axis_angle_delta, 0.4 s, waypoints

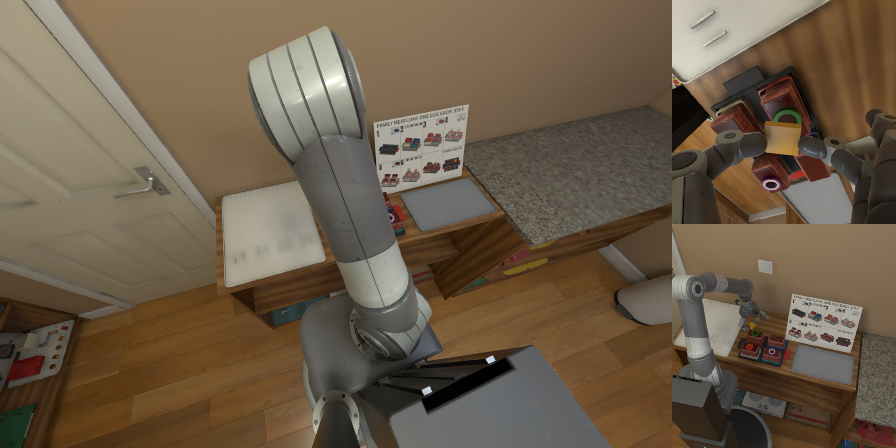R 513 -74 147, -7 -12 -99, 84 -54 0, 32, tips 0 -30 158, 30 101 173, 0 25 160, -30 100 174. Base. Camera 5 132 790, 51 -19 -84, -34 -94 0

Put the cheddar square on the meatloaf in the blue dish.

position: 0.4 -6.3 -0.7; rotation: 0.01 0.01 -1.00 24.9; gripper: 1.7; thumb: 0.0 0.3 -0.1; index: 0.0 0.0 0.0; middle: 0.0 -0.3 -0.2; ring: 0.0 0.0 0.0
base: 0.0 0.0 0.0
